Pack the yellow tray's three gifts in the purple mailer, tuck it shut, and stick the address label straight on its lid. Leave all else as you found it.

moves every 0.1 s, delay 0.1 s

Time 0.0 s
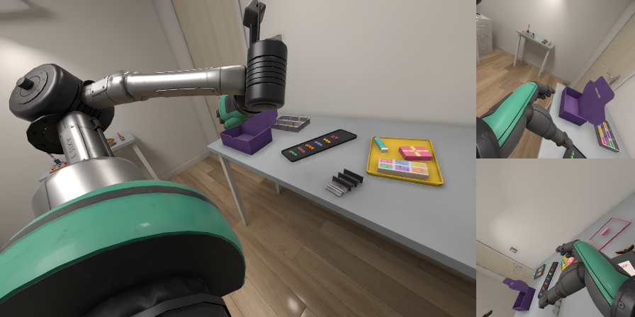C531 R599537275447501585585505553096t515488623i521606624m504606625r487607622l472604602e562598179 L500529354533549581593498463096t515512623i521394624m504394625r487393622l472396602e426500317 E560524

hold
Lm500502500
Li498500500m500519499r500511501l500502501
Li496500500m500544485r500542494l502524507
Li495500500m502555462r502563467l506554496
Lm502541456r503551448l507561468
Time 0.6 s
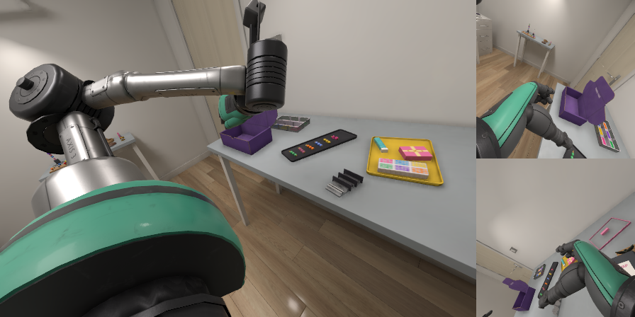C531 R599537275447501585585505553096t515488623i521606624m504606625r487607622l472604602e562598179 L500529354533549581593498463092t515512623i519394624m504416623r487410622l472402605e426500317 E560524

Li498500500m502518469l505539455
Ll501511465
Lm500501494l500499484
Lm500500495r500499495l500499494
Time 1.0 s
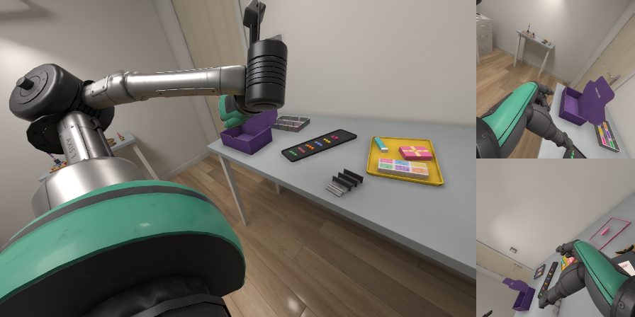C531 R599537275447501585585505553096t515488623i521606624m504606625r487607622l472604602e562598179 L500529354533549581593498463071t515512623i516395624m506457579r490461571l479462566e426500317 E560524

Rm500498500
Ri498500500m500481499r500489501l500498501
Ri496500500m500456485r500458494l502476507
Ri495500500m502445462r502437467l506446496
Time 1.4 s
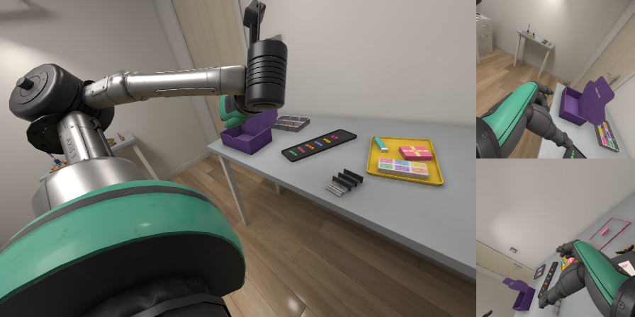C531 R599537275447501585585505553096t515488623i520606624m504594625r487599622l472602603e562598179 L500529354533549581593498463072t515512623i515395624m506457574r490460566l478461560e426500317 E560524

Rm502459456r503449447l507439468
Ri498500500m502482469r502477457l505461455
Rl501489465
Rm500499494r500500496l500501484
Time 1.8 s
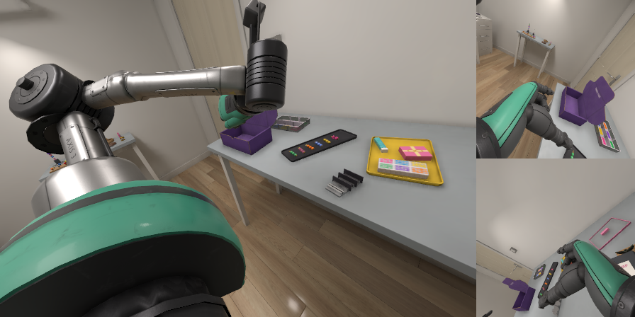C531 R599537275447501585585505553071t515488623i516604624m506544581r490539574l479538577e562598179 L500529354533549581593498463072t515512623i515395624m506457574r490460566l478461560e426500317 E560524

Rm500500495r500500498
R500498500r500501495l501500497 L499498500
R499493499r500501496e500493498 L499494499e499491497
R498487499r500500498e499486496 L499488499e499482496
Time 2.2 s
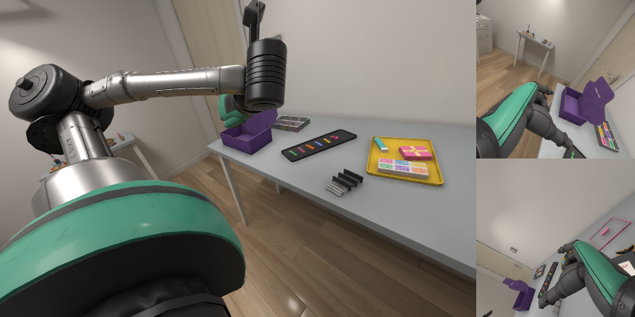C531 R599536275447501585585505553072t515488623i515605624m506543574r490540567l479539560e562598179 L500528354533549581593498463072t515512623i515395624m506457574r490460566l478461560e426500317 E560524

R498482499501500499500r500500499e497479494 L498482499501500499500e499475495
R499480499e496475494 L498480499e499471496
R499476499e497471495 L499476499e499468495
R499472500e498469497 L499473499e499467495
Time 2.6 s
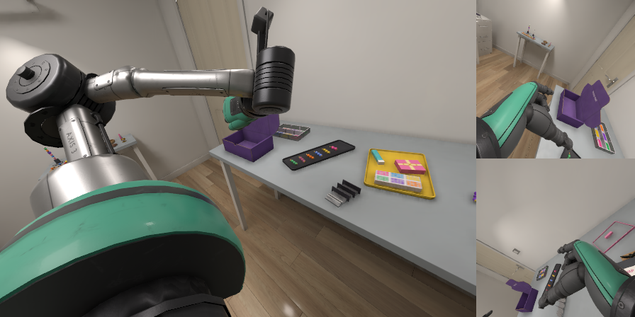C530 R602537276447501585585504553072t515488623i515605624m506543574r490540566l479539560e565599179 L504529356534548581593497463072t515512623i515395624m506457574r490460566l478461560e430500317 E560524

R500474500e497470497 L500474500e500468495
R500476500e497471497 L500476500e500469496
R500479500e496473497 L500478500e500471497
R500479500e496474498 L500478500e500472497
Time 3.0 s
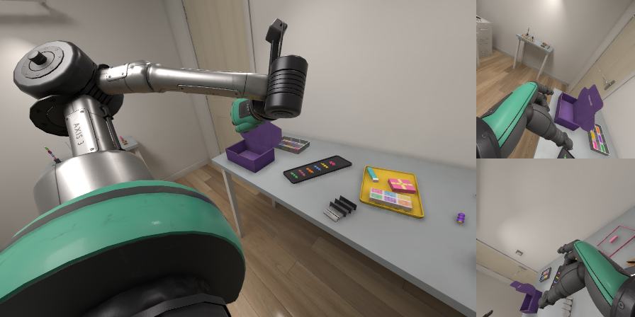C529 R607538279448501585585504552072t515488623i515605624m506543574r490540566l479539560e569598181 L509530358534548581593497462072t515512623i515395624m506457574r490460566l478461560e435498319 E560524

R500480500e496474498 L500480500e501473497
R500481500e495475498 L500481500e501473497
R500479500e496474498 L500479500e501473497
R500478500e497474498 L500477500e500473497
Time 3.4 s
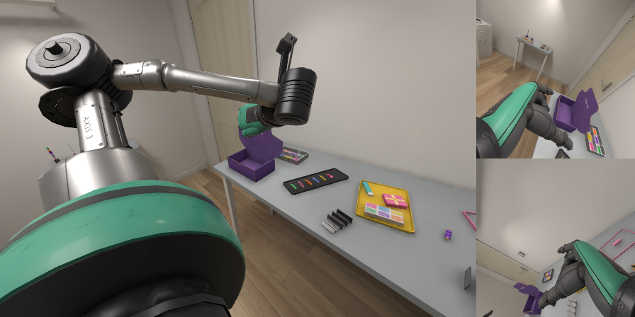C528 R611539280448501585585504552072t515488623i515605624m506543574r490540566l479539560e571597182 L513532361534548581592498462072t515512623i515395624m506457574r490460566l478461560e440496320 E560524

R500479500e497474498 L500479499e501473497
R500481500e496475498 L500481500e501473497
R500480500e496475499 L500479500e501473497
R500478500e497474499 L500478500e501473497
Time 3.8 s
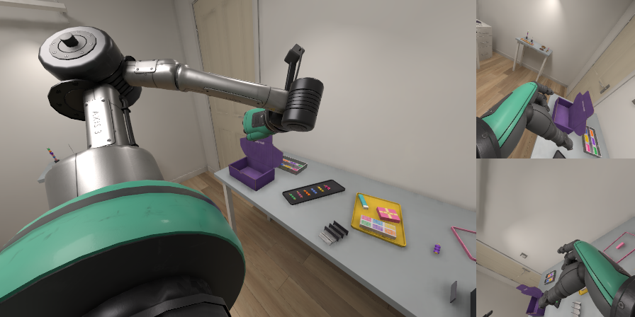C527 R616541283448501586585504552072t515488623i515605624m506543574r490540566l479539560e574598183 L518534363535548581592497462072t515512623i515395624m506457574r490460566l478461560e445496321 E560524

R500478500e498474499 L500478500499500500500e501473497
R500479500e498474499 L500479500e501474497
R501480500e498475499 L500479500e501474497
R501480500e497476499 L500479500e502474497
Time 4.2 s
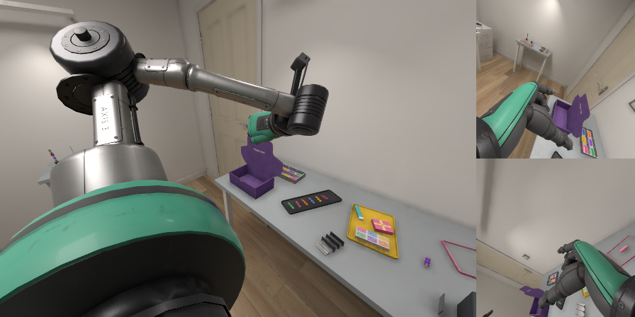C526 R619542285448501586585504552072t515488623i515605624m506543574r490540566l479539560e576597184 L522535365535549580592497462072t515512623i515395624m506457574r490460566l478461560e449495322 E560524

R500479500e497476499 L500479500e502474497
R500479500e498476499 L500479500e502474498
R500479500e498475500 L500478500e502474497
R500479500499500500500e498475500 L501478500e502474497
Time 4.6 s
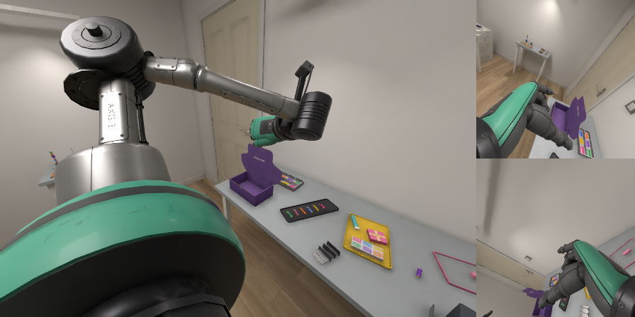C525 R622544286448501586586504552072t515488623i515605624m506543574r490540566l479539560e577597185 L525536367535549580592497462072t515512623i515395624m506457574r490460566l478461560e452494322 E560524

R500480500e498476499 L501480500500500501500e503474497
R501484500e497478498 L500484500e503475498
R501488500e496482498 L500488500e503478499
R500493501500500501500e497488499 L500492500e502485499
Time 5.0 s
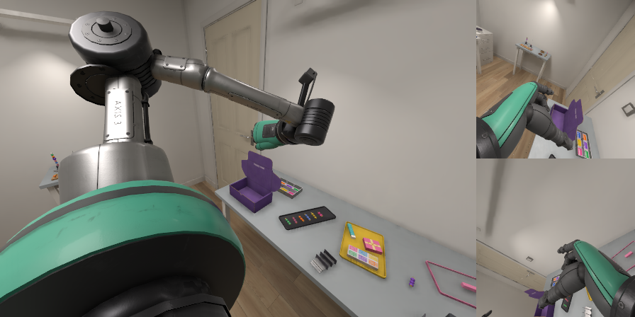C525 R625546287448502586586504552072t515488623i515605624m506543574r490540566l479539560e578597186 L527538368534549580592498462072t515512623i515395624m506457574r490460566l478461560e455493322 E560524

R500498501 L500497501e501494499
Le500500499
hold
hold
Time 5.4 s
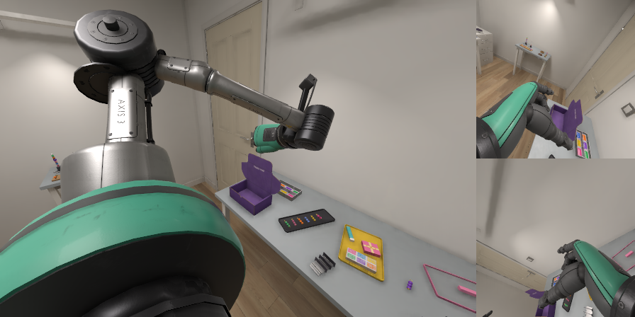C525 R625547288448501586586505552072t515488623i515605624m506543574r490540566l479539560e578596186 L527539368534549580592498462072t515512623i515395624m506457574r490460566l478461560e456491322 E560524

L500498499
E497501
E481507
E453519
E418533
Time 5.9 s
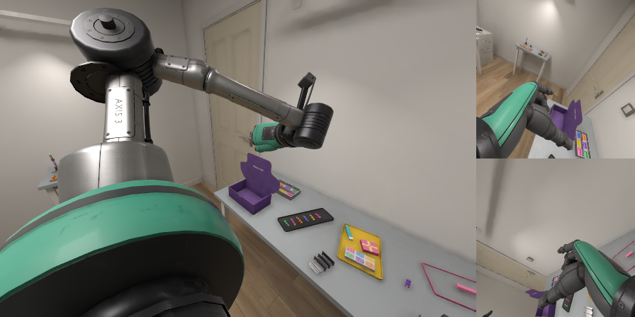C525 R625547288448501585585505552072t515488623i515605624m506543574r490540566l479539560e578596187 L527539368534549580593498462072t515512623i515395624m506457574r490460566l478461560e456491321 E560524

E386545
E364554
E355557
E359556
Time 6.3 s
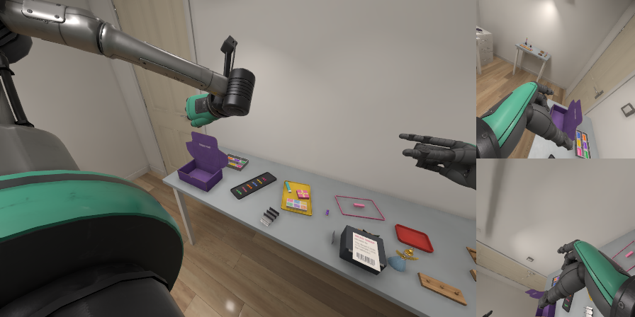C535 R589543334418501557557505582072t515488623i515605624m506543574r490540566l479539560e587592222 L467534368499549587600498502072t515512623i515395624m506457574r490460566l478461560e420487296 E536534

E378548
E408536
E445522
hold
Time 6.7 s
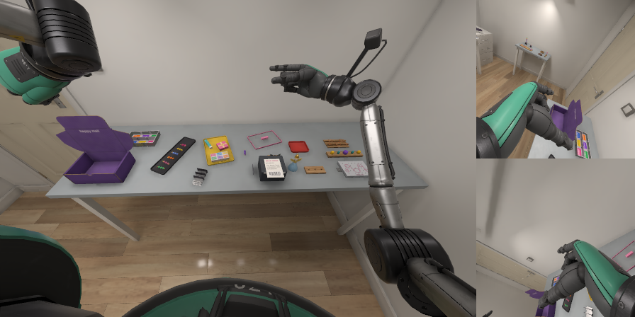C546 R526538365401501512512505599072t515488623i515605624m506543574r490540566l479539560e578587266 L403530337457549576587498550072t515512623i515395624m506457574r490460566l478461560e396482252 E508545

hold
hold
hold
hold
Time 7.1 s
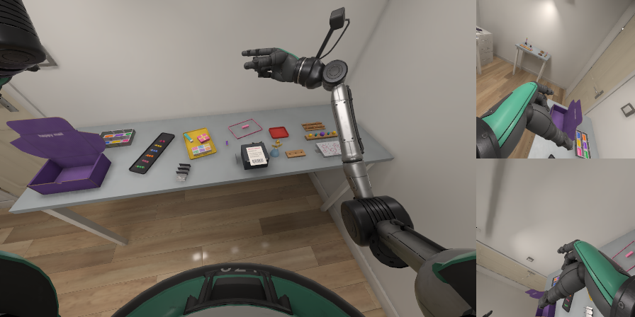C549 R507536368400501498498505600072t515488623i515605624m506543574r490540566l479539560e572586277 L388528323447549570579498561072t515512623i515395624m506457574r490460566l478461560e394481238 E500548

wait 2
B503504505
B508511512
B514520521
B519528529
B524535537
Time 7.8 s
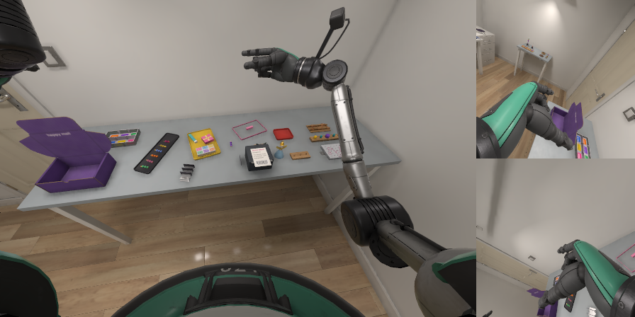C549 R507536368400501498498505600072t515488623i515605624m506543574r490540566l479539560e570586278 L388527323447548570579498561072t515512623i515395624m506457574r490460566l478461560e392481240 E500548

B528541543
B532546549
B535551555
B537555559
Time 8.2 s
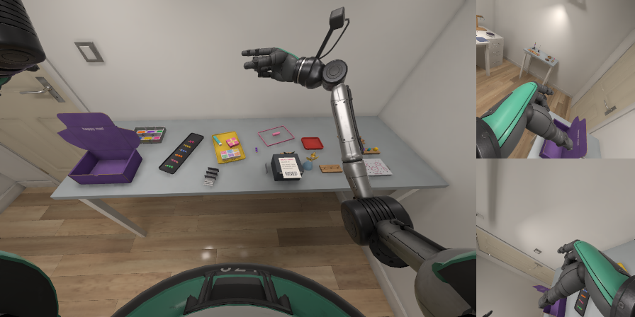C549 R507536368400501498498505600072t515488623i515605624m506543574r490540566l479539560e571586277 L388528323447549570579498561072t515512623i515395624m506457574r490460566l478461560e393481238 E500548

B538559562
B539561563
B540561564
B539560563
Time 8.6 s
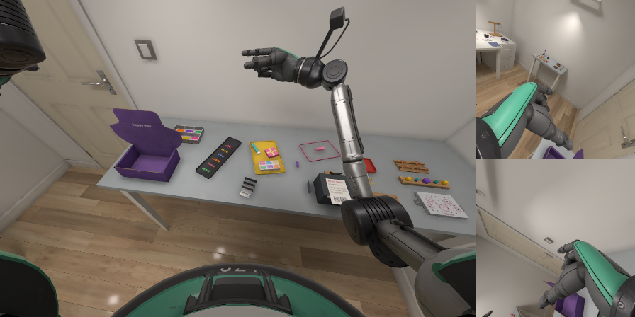C549 R507537368400501498498505600072t515488623i515605624m506543574r490540566l479539560e571585276 L388528323447549570579498561072t515512623i515395624m506457574r490460566l478461560e393480238 E500548

B538558562
B537555559
B535551555
B531547549
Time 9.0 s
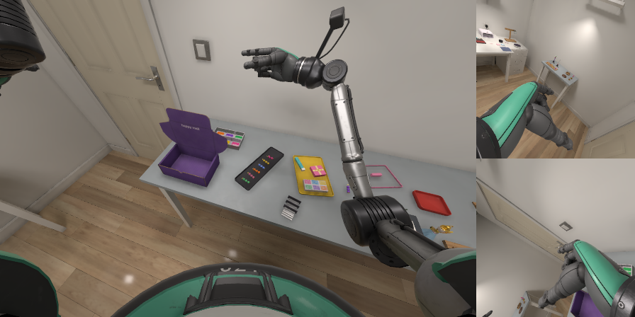C549 R507536368400501498498505600072t515488623i515605624m506543574r490540566l479539560e572585276 L388528323448549570579498561072t515512623i515395624m506457574r490460566l478461560e394481238 E500548

B527541543
B524535537
B519527530
B514519521
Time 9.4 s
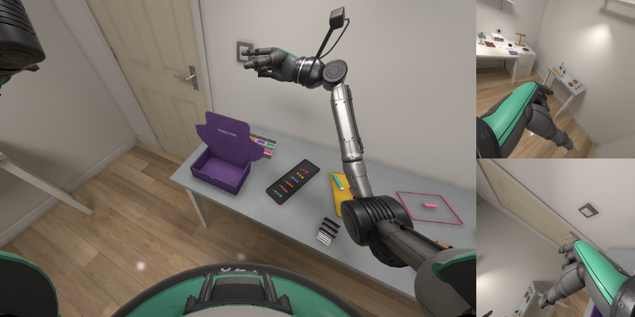C549 R507537368400501498498505600072t515488623i515605624m506543574r490540566l479539560e573585276 L389529323448549570579498561072t515512623i515395624m506457574r490460566l478461560e394480238 E500548

B508511512
hold
hold
hold
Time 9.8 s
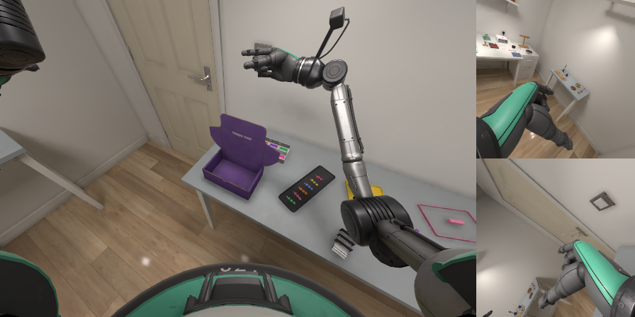C549 R507537368400501498498505600072t515488623i515605624m506543574r490540566l479539560e572585276 L389529323448549570579498561072t515512623i515395624m506457574r490460566l478461560e394480238 E500548

hold
hold
hold
hold
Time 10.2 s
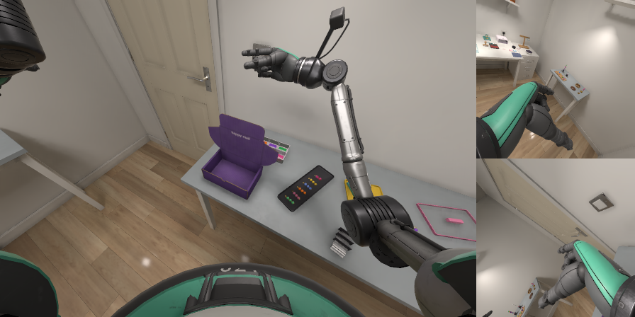C549 R507536368400501498498505600072t515488623i515605624m506543574r490540566l479539560e571586277 L388528323447549570579498561072t515512623i515395624m506457574r490460566l478461560e393481239 E500548

hold
hold
R511504494500500496500t500504501i500497501 L501498499t500496501i500503501
R521510488499501491500t500509501i500491501 L500498500t500491501i500509501
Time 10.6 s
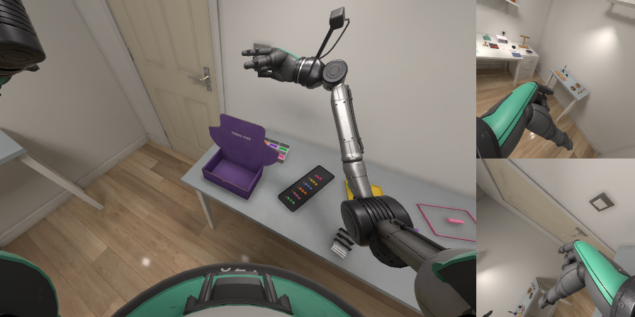C549 R507536368400501498498505600072t515488623i515605624m506543574r490540566l479539560e572586277 L388528323447549570579498561072t515512623i515395624m506457574r490460566l478461560e393481238 E500548

R534516481498501486500t500511501i500489501 L500498500t500489501i500511501
R544520475498501483500t500511500i500493500 Lt500487500i500512500
R550523472498501480500t500505500i500494500 Lt500488500i500513500
R551524471498502479500t500503501i500495501 Lt500487500i500513500
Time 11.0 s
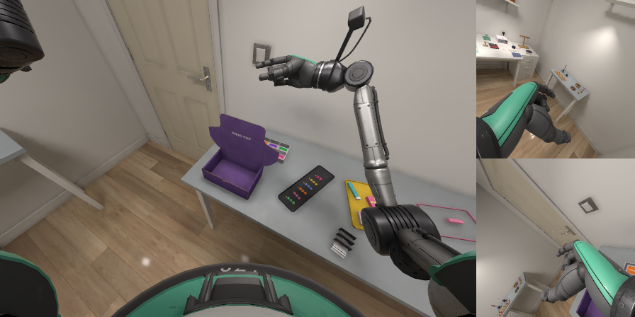C549 R517542362401516499500507600056t515498624i516595625m506543574r490540566l479539560e583586271 L389528323447549570579498561056t515502624i516405625m506457574r490460566l478461560e394480238 E500548

R550524471498501479500t500512501i500485501m500500498r500500498l500501498 Lt500486500i500513500
R549525471497501479500t500502500i500499500m500500501r501500500l500501500 Lt500494500i500505500r500500499l500500499
R549526471497501479500m500500501r500500501 Lt501485498i501514498m500500498r500500497l501500498
R548528472497501479500r500500501l500500501 Lt500499500i500503500m500500501r499500500l501500500
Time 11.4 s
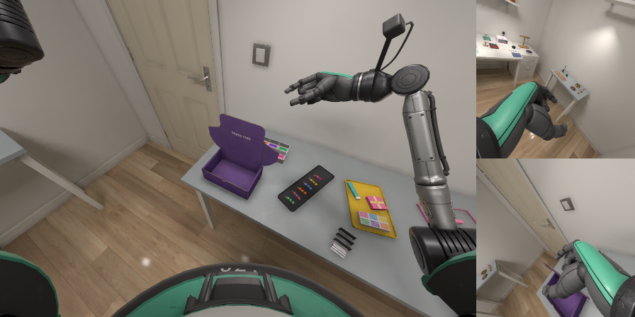C549 R540555349411546501506510599040t515508625i516584626m506543573r490540565l479539559e599583258 L388528323447549570579498561031t515485624i516422625m506457574r490460566l478461560e393480238 E500548

R547530472497501479500 Lt499502500i499500500m500500501r500500501
R546532473497501478500 Lt499503501i499496501l500500501
R545533474497501478500
R544535474498501479500
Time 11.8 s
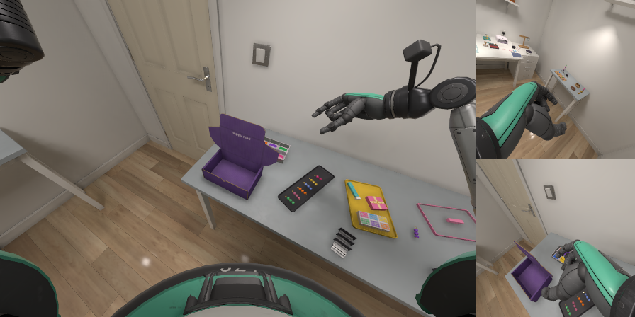C549 R560568337429571501512511599048t515504625i516590625m506543574r490540566l478539560e610579243 L388528323447549570579498561028t515483624i515425625m506457574r490460566l479461560e393480238 E500548

R543537474498501479500e505499464
R542539475497501478500e501501466
R541540476497502478500e499501467
R539542477497502479500e497500466
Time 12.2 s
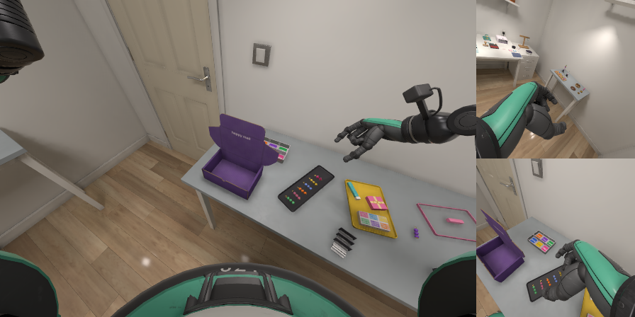C549 R577581328450586500517510598048t515504625i516590625m506543574r490540566l478539560e613578228 L388528323447549570579498561026t515482625i515424625m506457574r490460566l479461560e393480238 E500548

R538544477497502479500
R538544477497501478500
R538545477497501478500
R538545478498502479500
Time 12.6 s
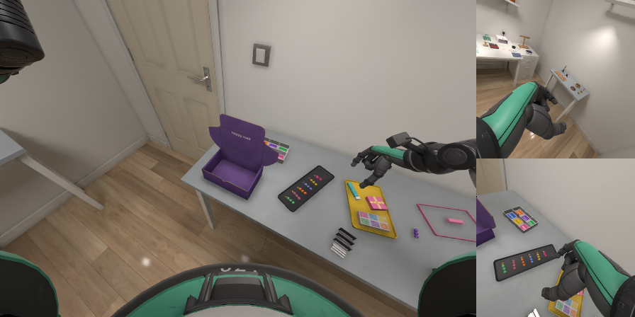C549 R594600318477597497523508597048t515504625i516590625m506543574r490540566l478539560e611578214 L388528323447549570579498561026t515482625i515424625m506457574r490460566l479461560e393480238 E500548

R537546478498502479500
R537546478498502479500
R537545478497502479500
R534542479498502480500
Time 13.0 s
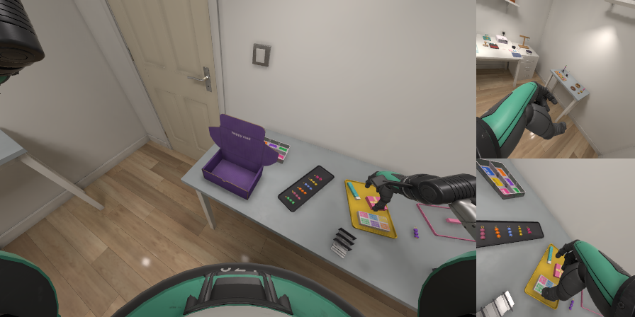C549 R613621307511599493527504596048t515504625i516590625m506543574r490540566l478539560e606578202 L389528323447549570579498561026t515482625i515424625m506457574r490460566l479461560e394480238 E500548

R527534483498501484500
R519525488499501489500
R510513494499500494500
hold
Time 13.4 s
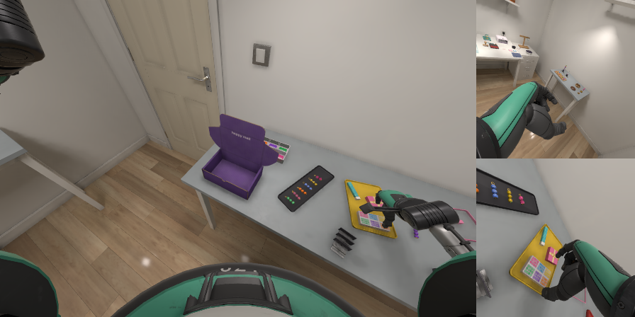C549 R624634301531594490529501596048t515504625i516590625m506543574r490540566l478539560e602579197 L389528323447549570579498561026t515482625i515424625m506457574r490460566l479461560e393480238 E500548

hold
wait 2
L499501500500500499500
L498506500501499496500
L495517500503497490500
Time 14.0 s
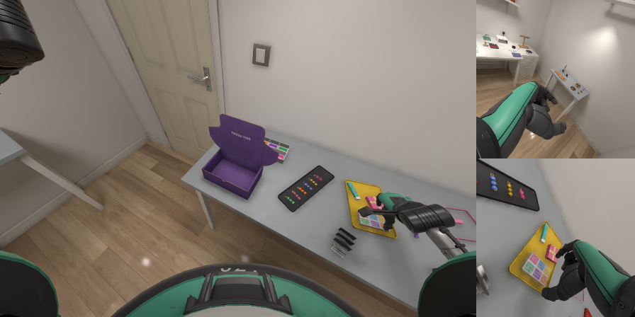C549 R626636300534593489529500596048t515504625i516590625m506543574r490540566l478539560e602579197 L388528323448549570579498561026t515482625i515424625m506457574r490460566l479461560e393481238 E500548

L493531501505495483500e486515500
L492544500507492476500e482522499
Re502498500 L495555500509489470500e477530499
L501566498510485465500e474538499
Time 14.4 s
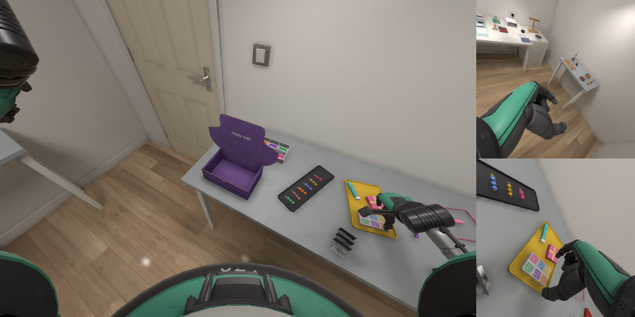C549 R626636300534593489529500596048t515504625i516590625m506543574r490540566l478539560e602579197 L386537324453554570574481564026t515482625i515424625m506457574r490460566l479461560e388487238 E500548

L510573497510481460500e474544499
L520578496508477457500e474552499
L531578496507473455500e477556499
L542576494504470454500
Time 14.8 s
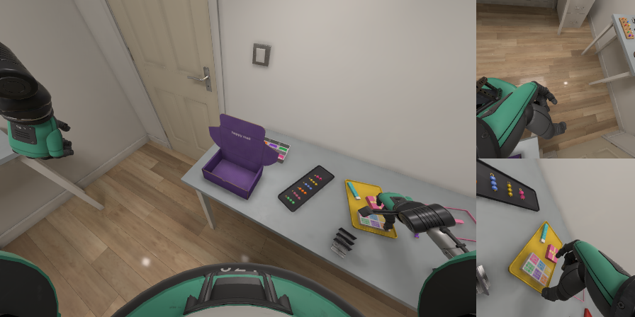C549 R626636300534593489529500596048t515504625i516590625m506543574r490540566l478539560e603578197 L390570323470567568528438573026t515482625i515424625m506457574r490460566l479461560e377504238 E500548

L551569494500468455500
L558561494497467457500
L562552495494468459500
L562541496491471463500e502554501
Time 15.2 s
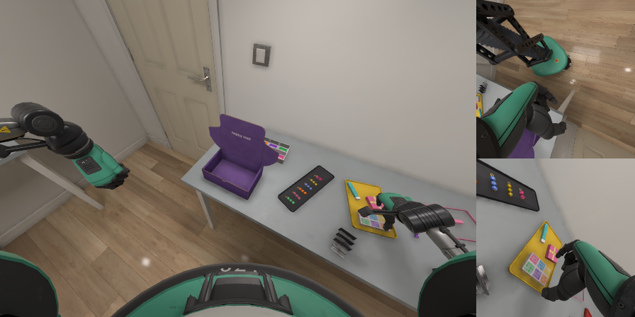C549 R626636300534593489529500596048t515504625i516590625m506543574r490540566l478539560e603579197 L410601320487579559454442567026t515482625i515424625m506457574r490460566l479461560e371529238 E500548

L558531496490475467500e505545501
L551522497490478473500e506535501
L541516497491483478500e506528500
L530509499493488484500
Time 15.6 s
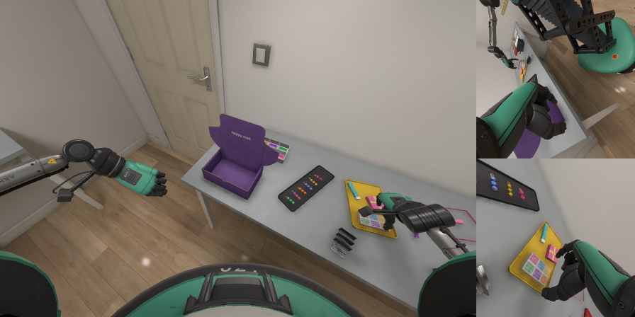C549 R626636299534593489529500596048t515504625i516590625m506543574r490540566l478539560e603578197 L434616317507588546413483545026t515482625i515424625m506457574r490460566l479461560e373549238 E500548

L517505499495493491500
L507502499
L501500500500500499500
hold
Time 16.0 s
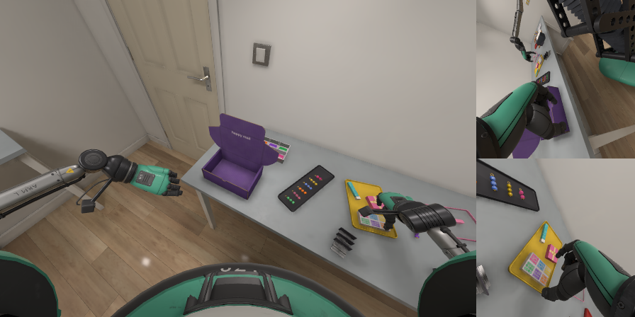C549 R626636299534593489529500596048t515504625i516590625m506543574r490540566l478539560e603578197 L443619316515590541406500535026t515482625i515424625m506457574r490460566l479461560e375555238 E500548

hold
R506509502t500502500i500498500
R511518503501500500500t500504500i500496500m500500499
R512526503t500512500i500488500m500500497r500500498l500500498
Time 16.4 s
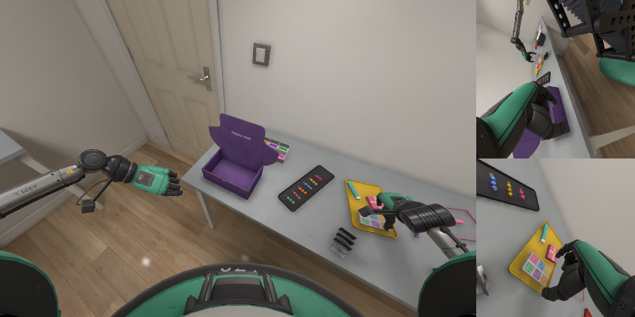C549 R627637300534593489529500596048t515504624i516590625m506543574r490540566l478539560e603579197 L443619316516590541406500535026t515482625i515424625m506457574r490460566l479461560e375555238 E500548

R509529502t500503500i500497500m501500500r500500499l501500500
R505527502t500498500i500503500m500500501r500500501
R502523501r500500501l500500501
R501515502
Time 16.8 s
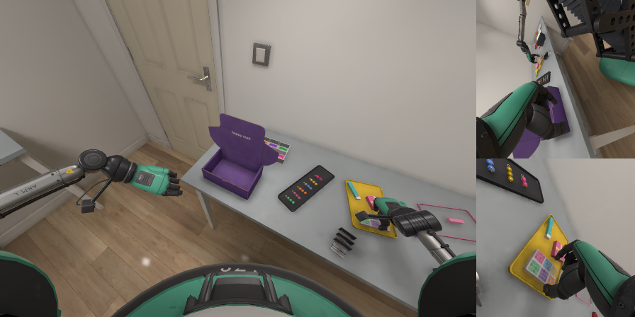C549 R631648301534593490529500596039t515509625i516584625m506543574r490540565l479539559e601582200 L443619316515590541406500535026t515482625i515424625m506457574r490460566l479461560e375555238 E500548

R501509505
R502505506
R501504506
R501505503
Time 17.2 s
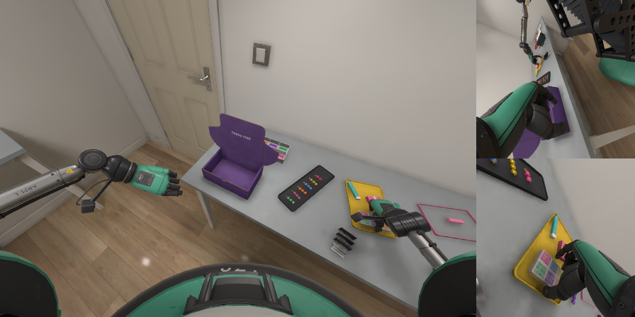C549 R631653303534593490529500596044t515506625i516588625m506543574r490540566l478539560e600584203 L443619316515590541406500535026t515482625i515424625m506457574r490460566l479461560e375555238 E500548

R500505501
R500504500
R500501500
hold
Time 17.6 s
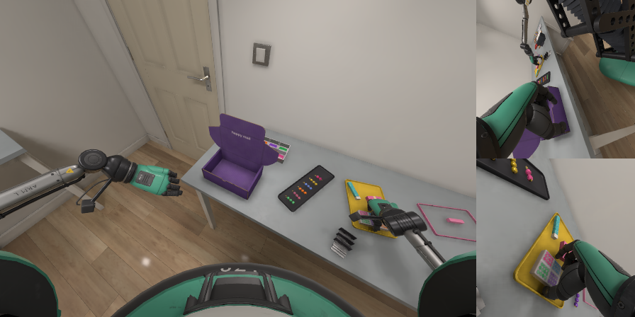C549 R631655303534593490529500596045t515506625i516588625m506543574r490540566l478539560e600585204 L443619316515590541406500535026t515482625i515424625m506457574r490460566l479461560e375555238 E500548

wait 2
Rt500506500i500494500
R500500499t500511500i500489500
Rt500512500i500488500
Rt500503500i500497500
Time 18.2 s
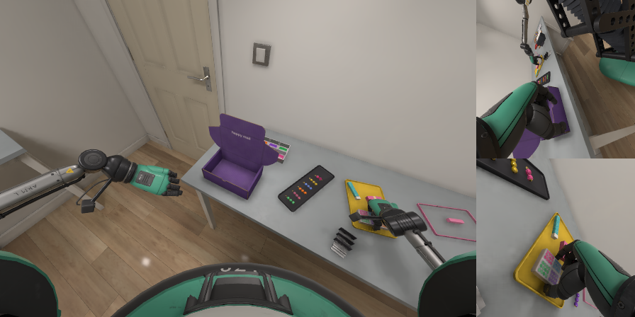C549 R631655303534593490529500596038t515510625i515582625m506543574r490540566l478539560e600585204 L443619316515590541406500535026t515482625i515424625m506457574r490460566l479461560e375555238 E500548

Rt501506499i501494499m500500498r500500498l501500498
R500499500t501511499i501489499m500500497r500500497
R500490500t501512499m500500497r500500497l501500497
R499478500500499499500t501514498i501487498m500500497r500500497e509489496
R497463501i501486498m500500497r500500497l501500497
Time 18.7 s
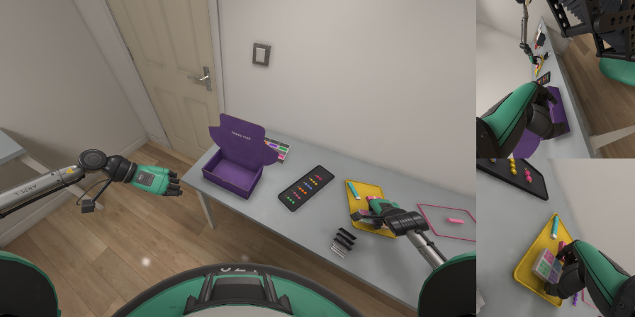C549 R631653303534593490529500596032t515514624i516579626m506544571r490540563l479539557e600584203 L443619316515590541406500535026t515482625i515424625m506457574r490460566l479461560e375555238 E500548

R493454501499497500500m500500497r500500497
R481449504499492500500m500500497r500500497l500500498
R466450508500486500500m500500497r500500497l500500498
R452462514500483500500
